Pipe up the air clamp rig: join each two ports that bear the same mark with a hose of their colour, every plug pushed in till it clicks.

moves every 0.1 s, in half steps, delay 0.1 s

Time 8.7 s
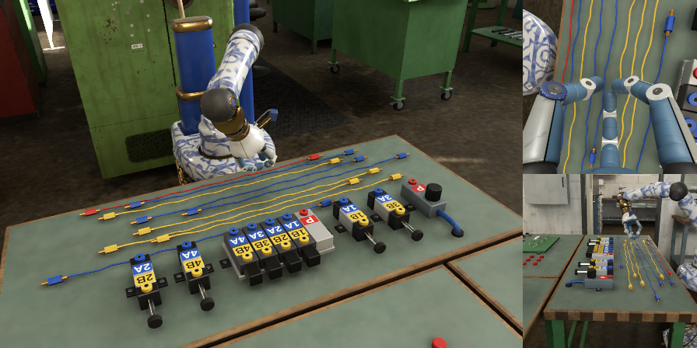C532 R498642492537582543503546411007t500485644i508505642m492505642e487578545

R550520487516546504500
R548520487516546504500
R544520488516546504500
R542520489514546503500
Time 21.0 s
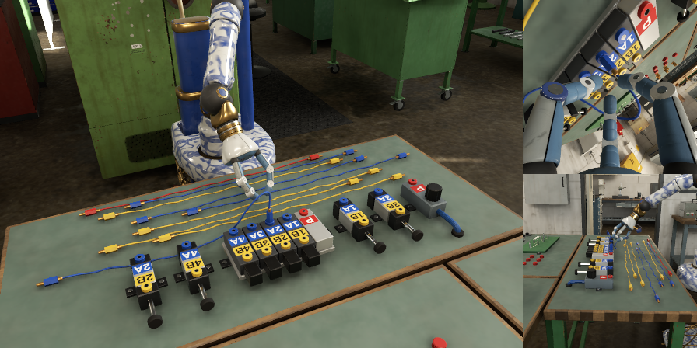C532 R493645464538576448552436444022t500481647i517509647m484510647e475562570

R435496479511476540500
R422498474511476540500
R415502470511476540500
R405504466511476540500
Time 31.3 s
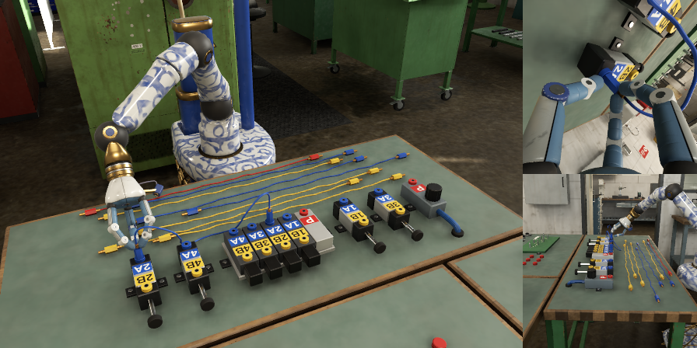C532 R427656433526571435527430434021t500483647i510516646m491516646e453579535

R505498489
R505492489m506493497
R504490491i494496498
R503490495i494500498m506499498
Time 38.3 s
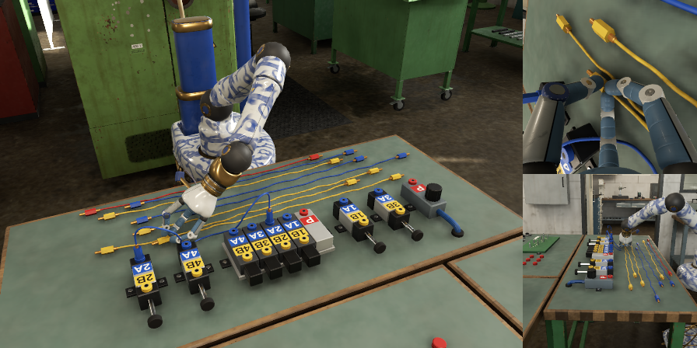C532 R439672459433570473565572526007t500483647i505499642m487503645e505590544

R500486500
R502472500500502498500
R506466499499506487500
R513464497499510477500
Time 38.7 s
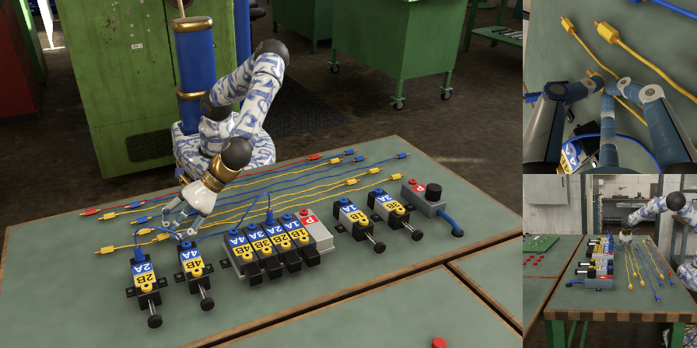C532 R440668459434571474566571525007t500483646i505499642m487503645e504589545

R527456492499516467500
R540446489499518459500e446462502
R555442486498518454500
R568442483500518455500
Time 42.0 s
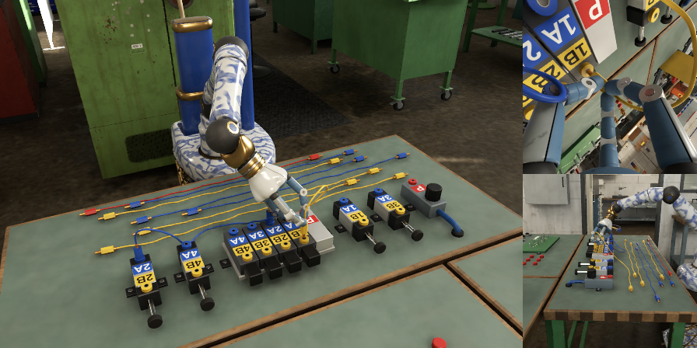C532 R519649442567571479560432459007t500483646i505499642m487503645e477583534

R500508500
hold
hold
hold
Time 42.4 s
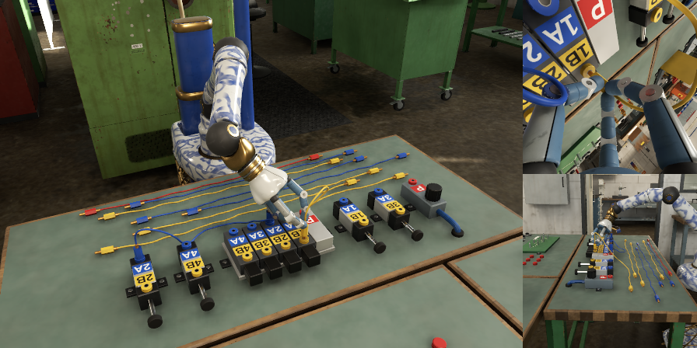C532 R519650442567571479560431459007t500483646i505499642m488504645e477583534

R500512500
R498520501
R496524501
R496524501
R496530499t500499501
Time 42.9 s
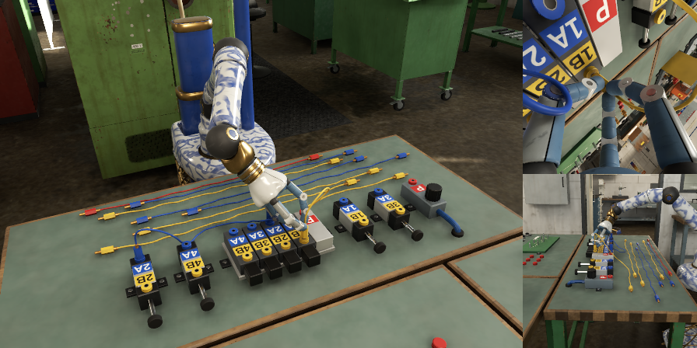C532 R518652442567571479560431459007t500484646i505501642m488506646e477583534

R496534499i485494490m512493494
R496538499i488495493e508510492
R496538501501500502500
R499536498m512490493
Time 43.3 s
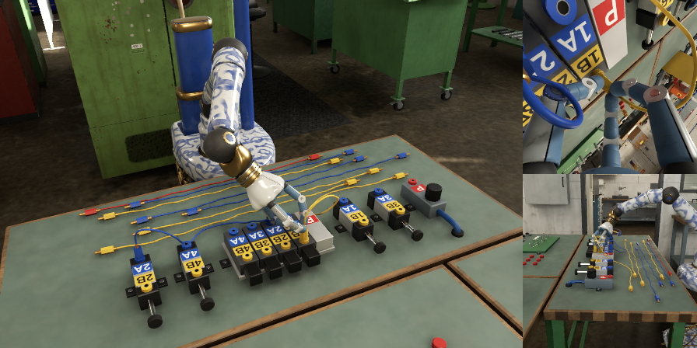C532 R517654443568570478560430460012t500483647i506507643m489510646e477584533

Rm510490494
R507522496
R510512494
R514502493
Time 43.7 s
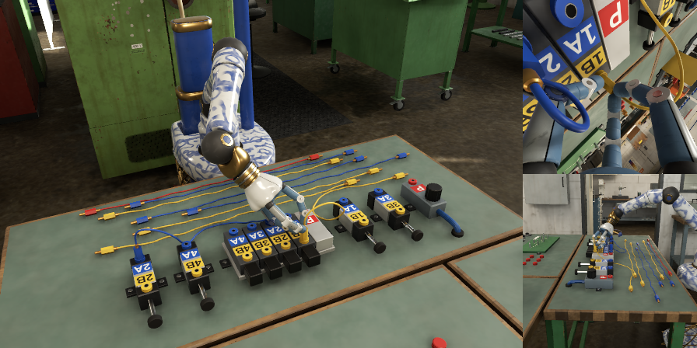C532 R516654443568570478559430460015t500483647i506510643m489513646e477584533

R513496495
R509494496i488495494m510494495
R507492497i489499495
Ri491500496
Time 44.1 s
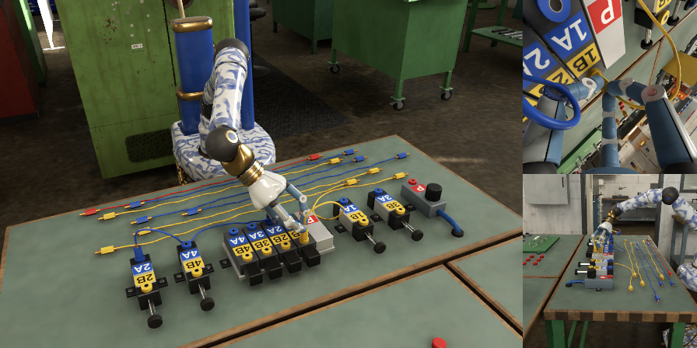C532 R518653442567571479560431459008t500483647i505501642m488505645e477584533

R502496499i492500496
Rt500500499i492500497m510498496
Rt500500498i493499497m509497496
Rt500500499i511510505m496506502
Rt500499500i515513505m494508502
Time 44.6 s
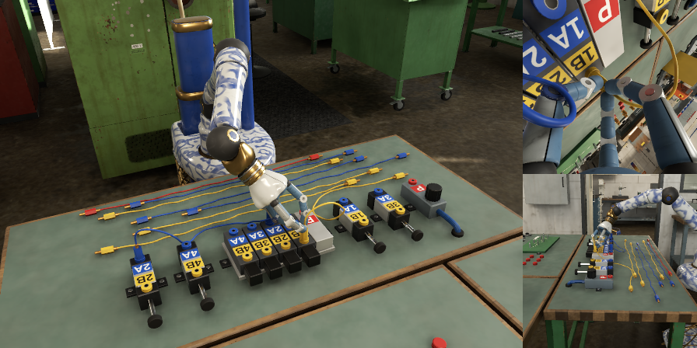C532 R519652442567572479561432459008t500482646i505498642m488503645e478584533

Ri516515505m494509502
R498496501i507506502m497504501
R491490504t500499501i499500500m500500499
R484484507
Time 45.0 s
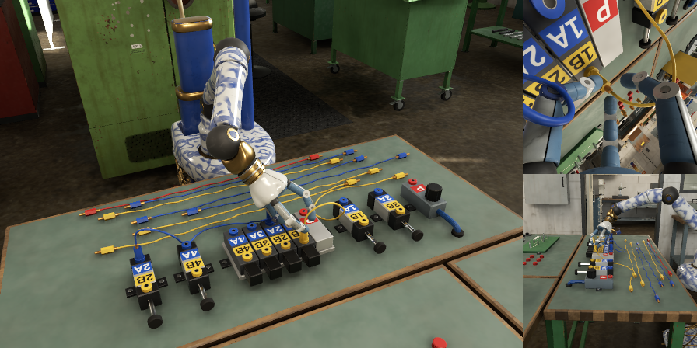C532 R518652442567571479561432459026t500481646i520512647m482511647e477584534

R478478507
R473466510502500500500m500499500
R471454512504504501500
R480456514512512501500
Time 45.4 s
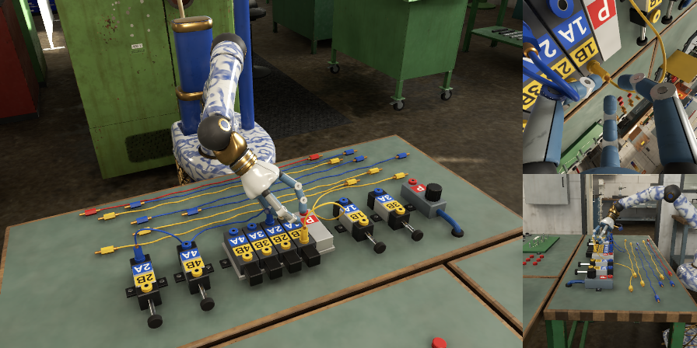C532 R514646444567572479560432459023t500481647i517510647m483510646e475581536

R492464515523520499500t500501499
R505468522531526501500
R512468527533530501500
R521472534535532500500
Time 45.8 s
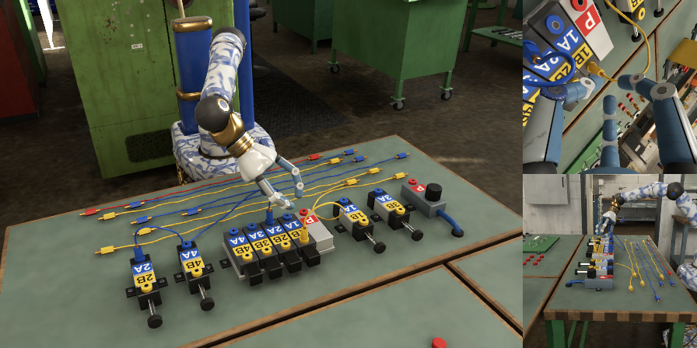C532 R512639447564575481554439442022t500481646i517510647m483509646e475578539

R526480537535532500500
R533484543535530500500
R538488548535530500500
R542492549535530500500e526490529
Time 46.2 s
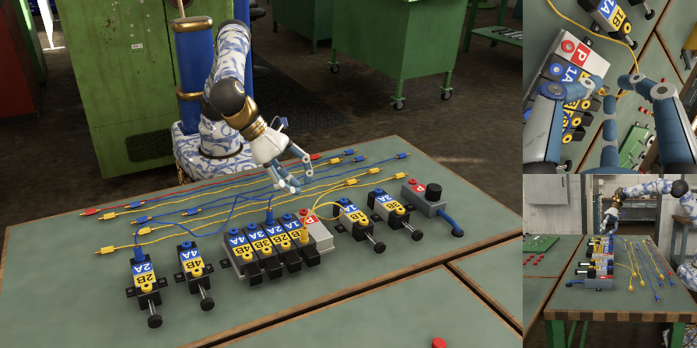C532 R518634457559580488536460416022t500482646i517510647m483509646e479575545

R547496552535532500500
R555500556534532502500
R556504558534530502500
R560508559537530500500
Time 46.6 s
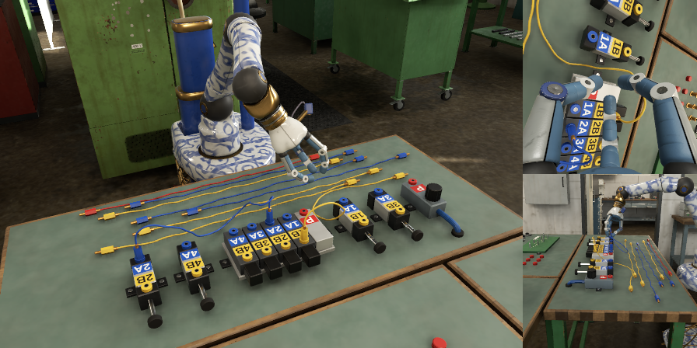C532 R529633468556582495515484402022t500482646i517510647m483509646e484572551

R562510560537530500500
R564514562535530500500
R564518562535532500500
R564520560535532500500
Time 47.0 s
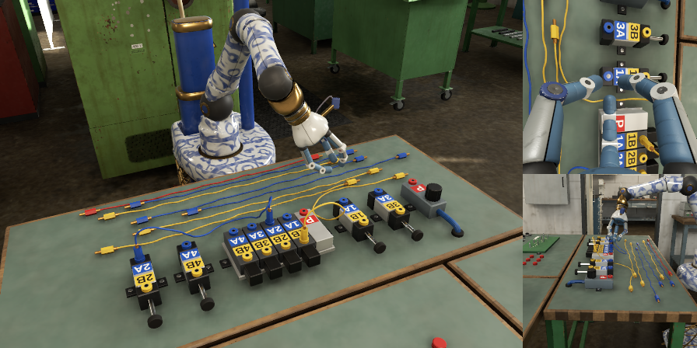C532 R542636482556583504492510401022t500482646i517510647m483509646e488571557

R565522558535530500500
R566524559535530500500e527506518
R565528556535530500500e529508517
R564530554535532500500
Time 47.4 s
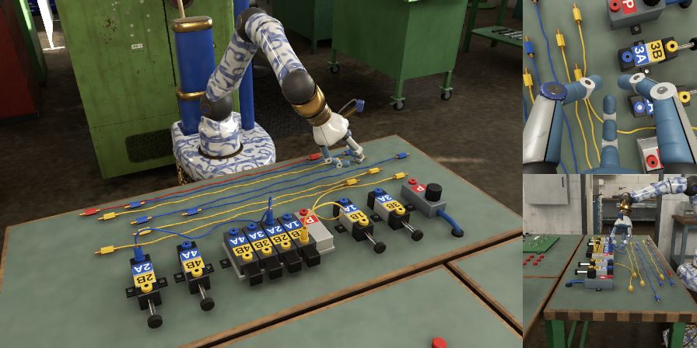C532 R556641495557581512470534411022t500482646i517510647m483509646e492571561

R558530550535532500500
R554530550535530500500
R553532545535530500500
R550534540535530500500
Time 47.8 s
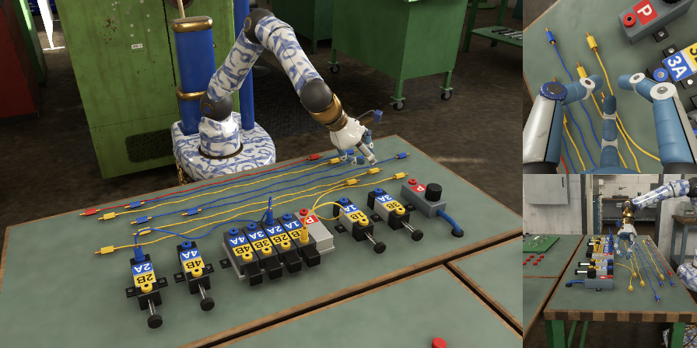C532 R568648506560577519452555432022t500482646i517510647m483509646e497572563

R545534535533532499500
R538534529533530499500
R531530524531528499500
R521526515525522500500
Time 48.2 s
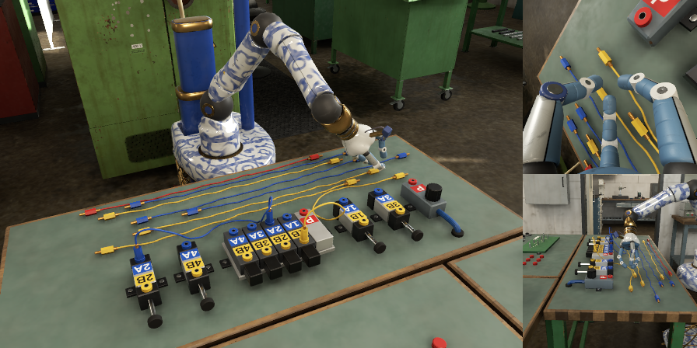C532 R578655513565572524439568460022t500482646i517510647m483509646e502575564

R514520511518516500500
R509516506510510500500
R507516504
R505510503502502500500
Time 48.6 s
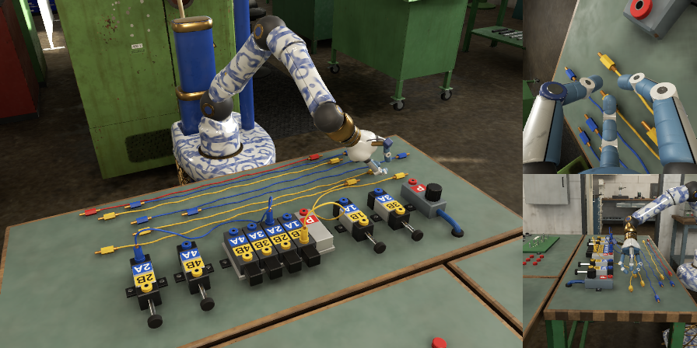C532 R581659515567570525435572475022t500482646i517510647m483509646e504577563

hold
hold
R519510506e515510506
R540522515500500498500
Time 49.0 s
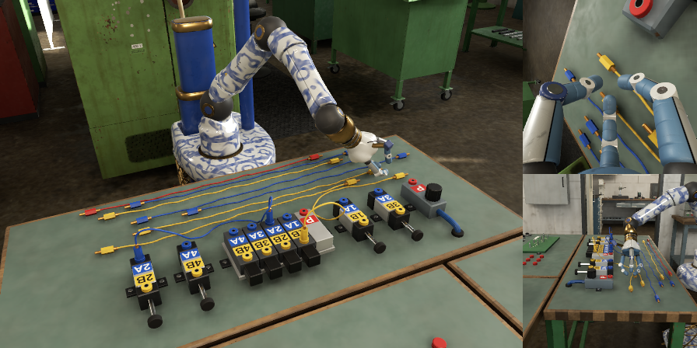C532 R582660516567570525435572476022t500482646i517510647m483509646e504578562

R545534517
R534538514
R522536509
R513528505
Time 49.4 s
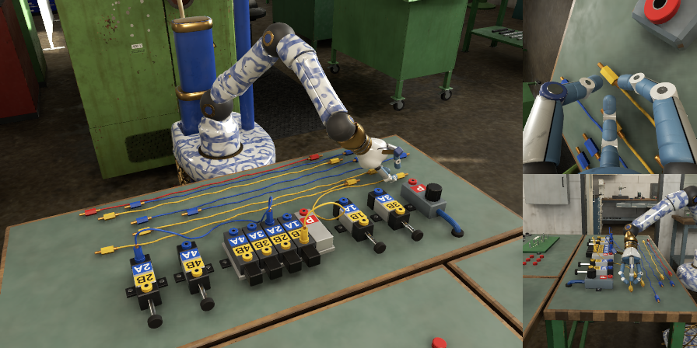C532 R590668519567569526435572476022t500482646i517510647m483509646e510582562

R508520502
R506512501
R503508503
Rm500503501
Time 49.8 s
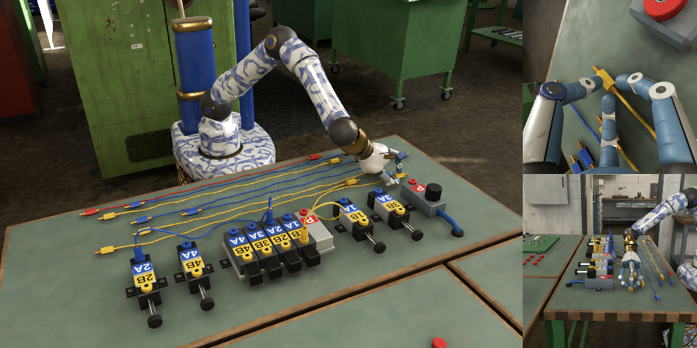C532 R591671519568569526435572476019t500482646i515507646m484507646e512584562

hold
R502506500i501504502m499504502
Rt500501501i490497500m510497501
Ri485494494m515494495
Rt500501500i487495494m513496494
Ri492500497m507501497
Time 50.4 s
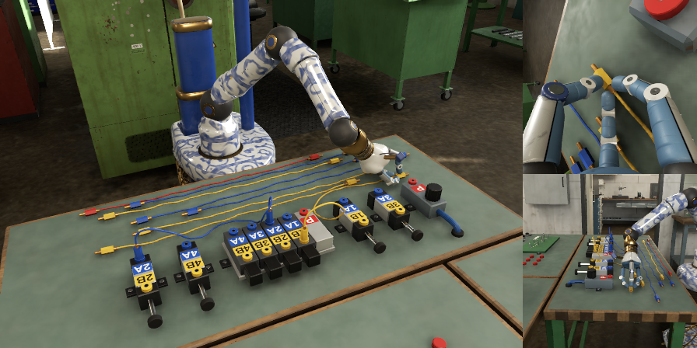C532 R592671519568569526435572476010t500482647i510504646m490503646e512584562

Rm507503497
Rt500501500m507503498
Ri493501497
hold
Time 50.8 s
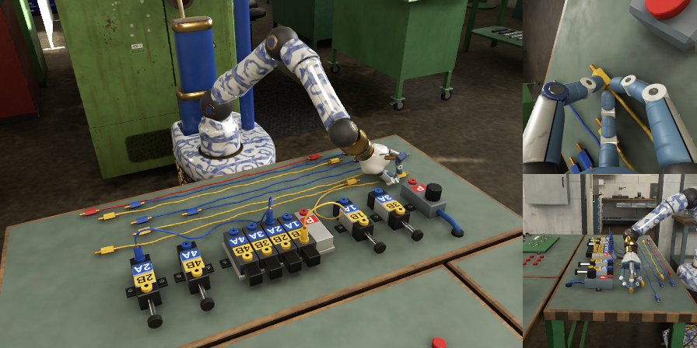C532 R592671519568569526435572476009t500483647i509503645m490503645e512584562

hold
hold
R498486500
R498472500498500500500
R497464495490496506500
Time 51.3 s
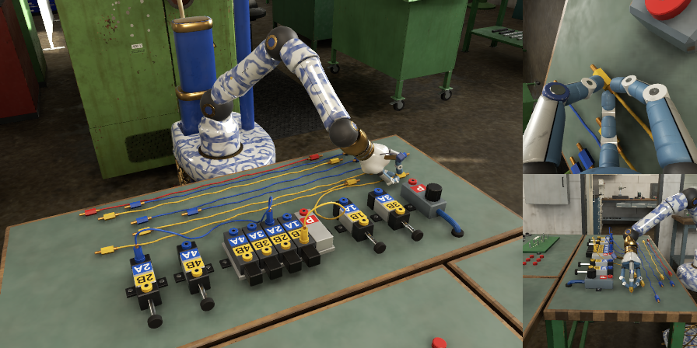C532 R592671519568569526435572476009t500483647i510504645m490504645e512584562

R494464488482490514500
R490460479475482521500
R484454470469480526500
R477454458467478527500
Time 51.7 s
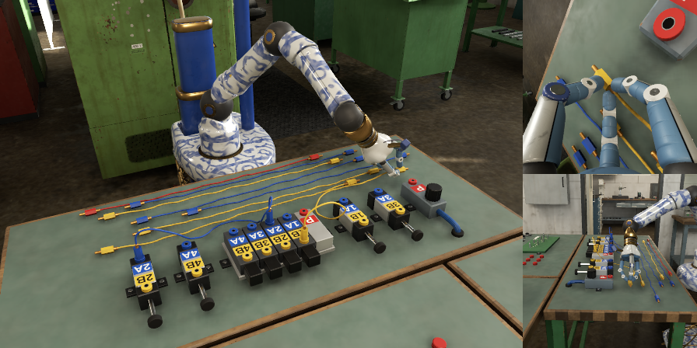C532 R590663517560577522432563463010t500483647i510505645m490505646e511582565

R473454449465478527500e514508509
R468456441465478527500
R465460437467480527500
R461464429467480529500
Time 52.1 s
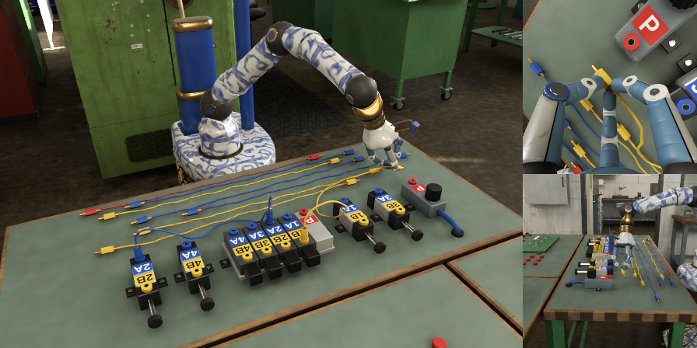C532 R584654506541591509430537439010t500483647i510505645m490505646e513583567

R459464427467478529500
R458468427465478527500
R456472422465478527500
R458476425467478527500
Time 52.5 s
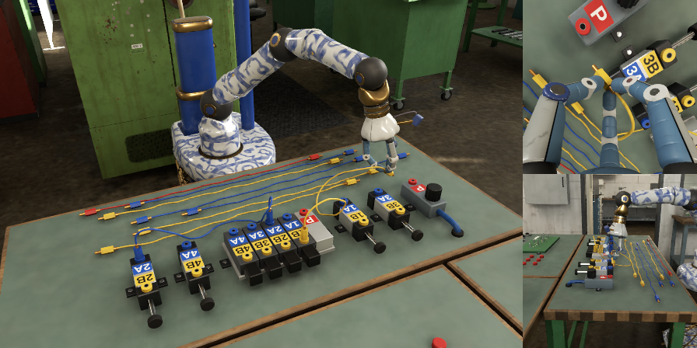C532 R575647490522597490437506423010t500483647i510505645m490505646e515586563

R459480427467478529500
R461484429465478527500
R464488434465478527500
R466494441465480527500
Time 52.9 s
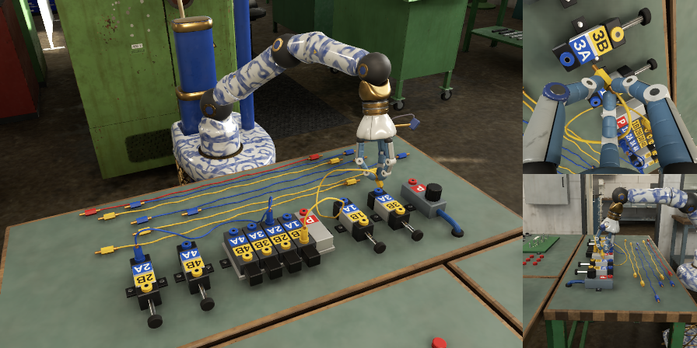C532 R566642474506595469452475416010t500483647i510505645m490505646e516589560

R469500448465480527500
R475506457465478527500e522506536
R480512464467478527500
R487514476472482522500
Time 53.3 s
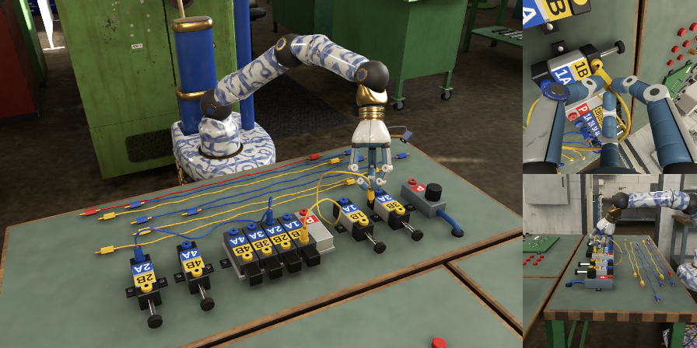C532 R559642461495584446473447420010t500483647i510505645m490505646e519591564

R493514488478486515500
R495514495485492511500
R499512498492496506500
R500508500
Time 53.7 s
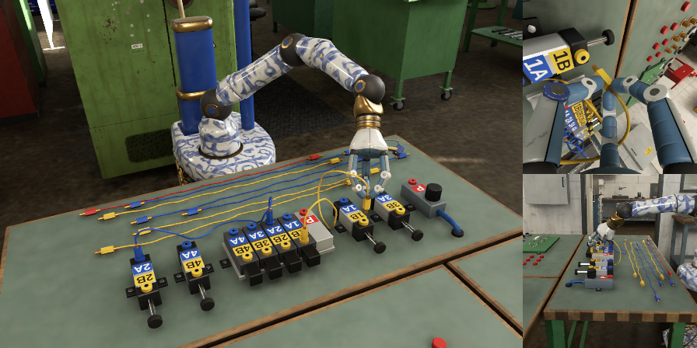C532 R557644457491573433489432428010t500483647i510505645m490505646e523592571

R498504500498500500500
hold
R500500500
hold
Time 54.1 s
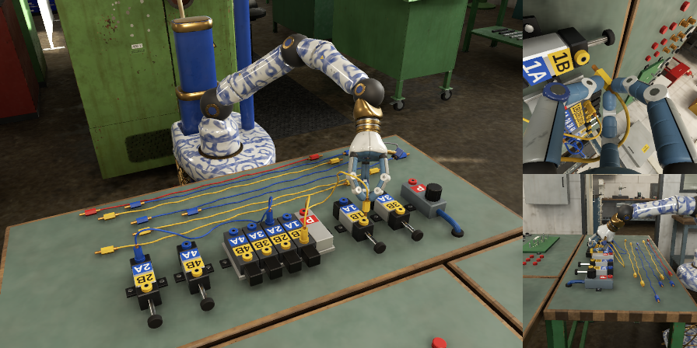C532 R557646457491572431490431429010t500483647i510505645m490505646e523593571

hold
R500500502
R501504504502500500500
R503508507504500501500
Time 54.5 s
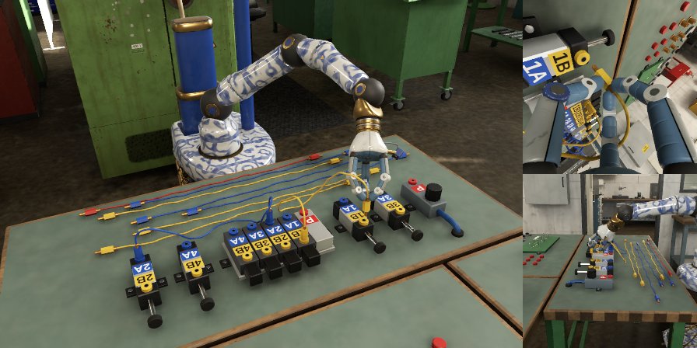C532 R557646457491572431490431429010t500483647i510505645m490505646e524593572

R504512509504500501500
R502512509504500499500
R501510504
R498508500
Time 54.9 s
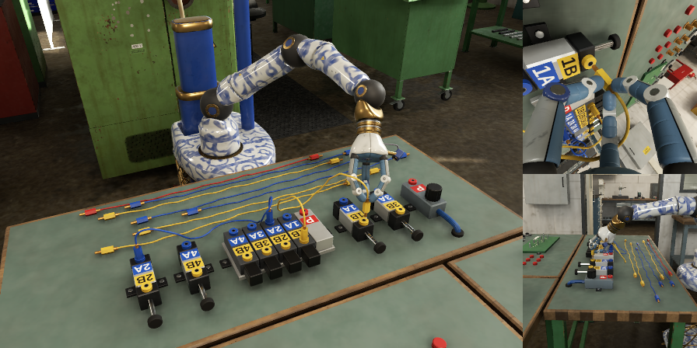C532 R557648459491574433490433427010t500483647i510505645m490505646e524593572

R497508497
R495508495
R497508497
R498508500
